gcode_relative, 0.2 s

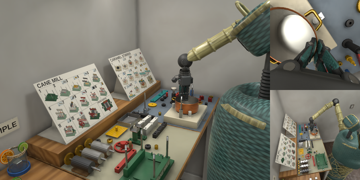R 646 -248 100, -1 1 -100, 88 -47 -1, 7. Base. Camera -284 712 632, 79 -51 -34, -55 -83 -3

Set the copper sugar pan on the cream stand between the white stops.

G91 G1 X0.0 Y0.0 Z0.0 A0.0 B0.0 C0.0 S19.9
